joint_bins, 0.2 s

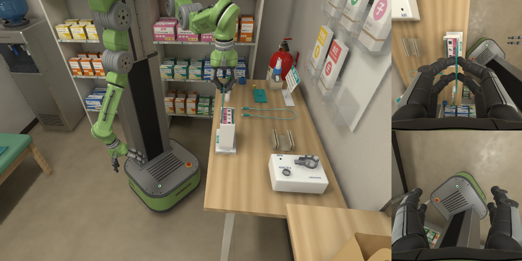R joints 74 -29 29 42 33 -64 59, 161 -272 604, 17 23 -96, -58 -76 -29, 126, tips 18 -74 147, 18 74 147, -18 74 147, -18 -74 147. L joints -22 -12 85 38 54 -142 116, 491 43 1055, 3 2 -100, -77 -64 -4, 0, tips 19 5 146, 18 -8 146, -18 -7 146, -18 6 146. Torso joints 822. Base. Camera 982 -546 1508, -56 50 -66, 69 73 -3

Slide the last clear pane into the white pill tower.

128 128 128 128 128 128 128 255 128 128 128 128 128 128 128 128 128 128 128 128 128 128 126 129 126 131 127 0 128 128 128 128 128 128 128 128 128 128 128 128 128 128 128 128
